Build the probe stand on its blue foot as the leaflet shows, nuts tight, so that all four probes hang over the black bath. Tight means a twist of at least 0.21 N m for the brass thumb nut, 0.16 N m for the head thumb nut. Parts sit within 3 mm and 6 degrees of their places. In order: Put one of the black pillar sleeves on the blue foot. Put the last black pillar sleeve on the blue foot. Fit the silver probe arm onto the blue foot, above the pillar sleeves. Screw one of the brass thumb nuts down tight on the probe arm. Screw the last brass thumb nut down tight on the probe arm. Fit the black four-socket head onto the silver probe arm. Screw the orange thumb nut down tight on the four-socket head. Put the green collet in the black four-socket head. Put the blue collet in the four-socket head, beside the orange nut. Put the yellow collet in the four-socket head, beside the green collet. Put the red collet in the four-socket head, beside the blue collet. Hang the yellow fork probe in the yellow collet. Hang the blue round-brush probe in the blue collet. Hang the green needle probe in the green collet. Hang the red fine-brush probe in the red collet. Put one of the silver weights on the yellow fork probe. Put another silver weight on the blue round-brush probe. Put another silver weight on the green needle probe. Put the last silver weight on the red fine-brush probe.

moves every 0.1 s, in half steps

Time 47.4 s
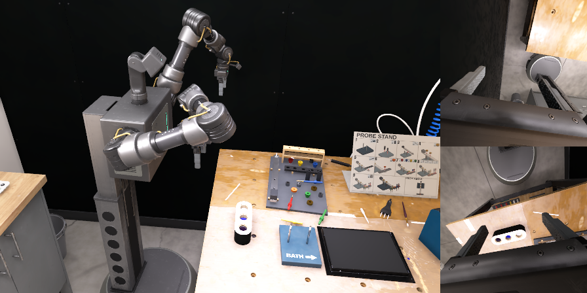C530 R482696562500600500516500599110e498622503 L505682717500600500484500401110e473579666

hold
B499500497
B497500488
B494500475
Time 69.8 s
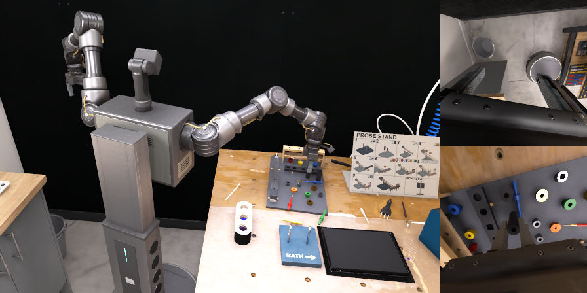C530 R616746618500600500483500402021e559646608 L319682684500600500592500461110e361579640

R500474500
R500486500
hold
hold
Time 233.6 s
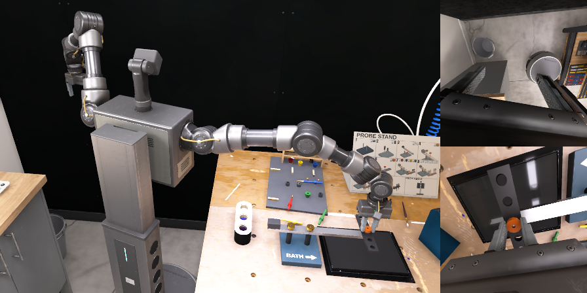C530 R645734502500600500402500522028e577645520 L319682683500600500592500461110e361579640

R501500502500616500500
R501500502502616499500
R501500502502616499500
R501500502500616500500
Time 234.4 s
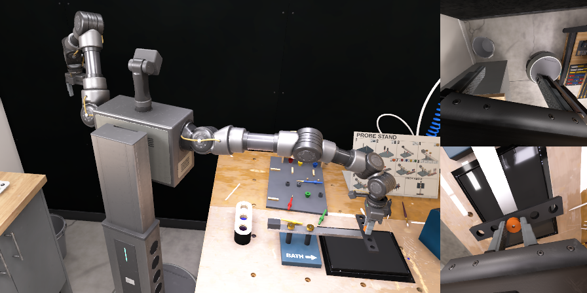C530 R644735502500600500522500597028e579652521 L319682684500600500592500461110e361579640

R501500502500592500500
R501500502502546499500
hold
hold
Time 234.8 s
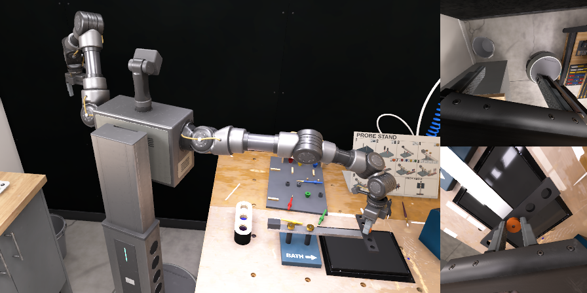C530 R644735502500600500560500580028e579654522 L319682684500600500592500461110e361579640

R501500502500500500515
R501500502500500500509
hold
hold
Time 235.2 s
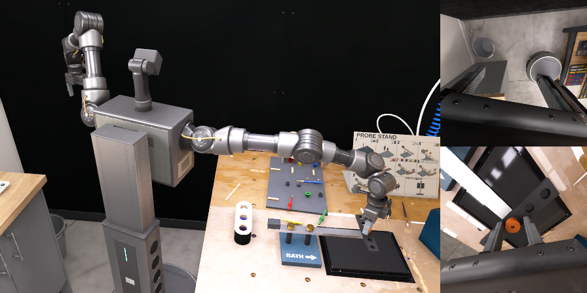C530 R645735502500600500560500580040e579654522 L319682684500600500592500461110e361579640

hold
hold
R500500500500492500500
R500500500500452500500
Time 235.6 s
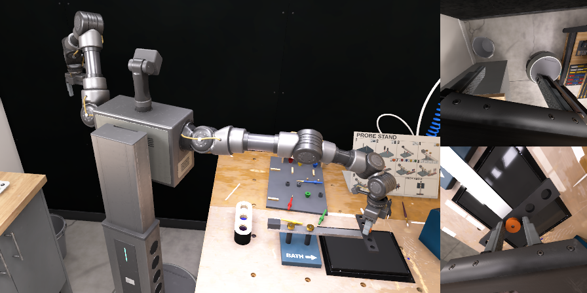C530 R645735502500600500556500583037e579654522 L319682684500600500592500461110e361579640

R500498500500410500500
R500498497500388500500
R499500498500384500500
R499500498500386500500
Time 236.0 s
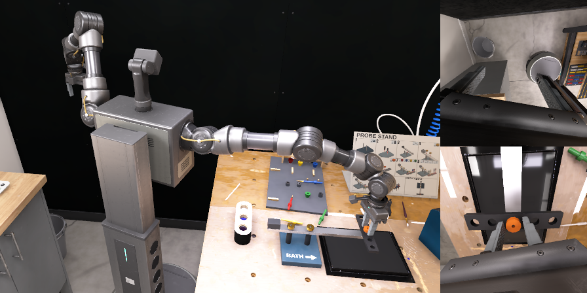C530 R645735502500600500479500598037e578651520 L319682684500600500592500461110e361579640

R500498500500386500500
R500498500500386500500
R500498500502386499500
R500500500502384499500
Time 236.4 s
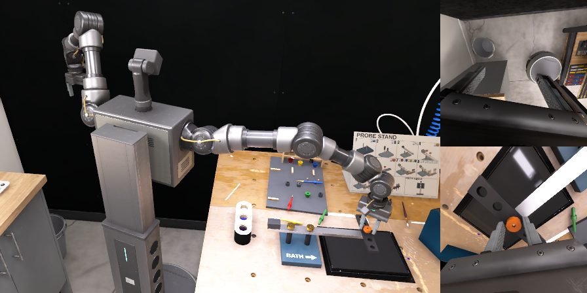C530 R645734502500600500418500558037e578646520 L319682684500600500592500461110e361579640

R500500500500386500500
R502500499499384498500
R502500499499384498500
R500500500502384499500
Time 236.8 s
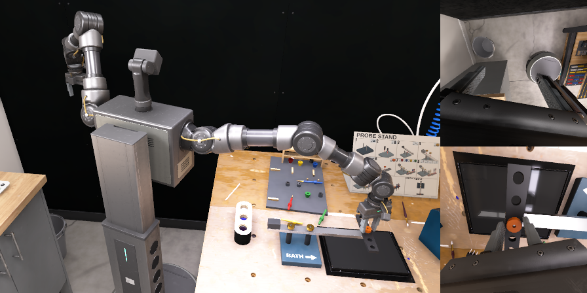C530 R645735502500600500406500467037e578645521 L319682684500600500592500461110e361579640

R500500500500384500500
R500500500500386500500
R501500502500386500500
R501500502502386499500
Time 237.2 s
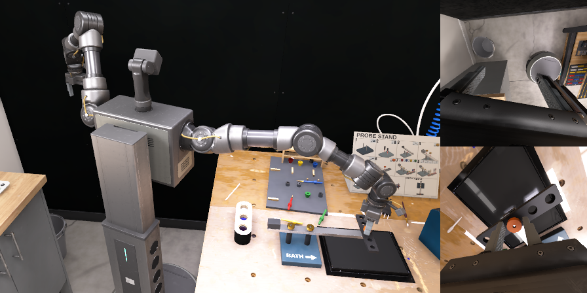C530 R645735502500600500462500408037e578647522 L319682684500600500592500461110e361579640

R500500500502386499500
R498500501500386500500
R498500501500384500500e500520494
R498500501500384500500
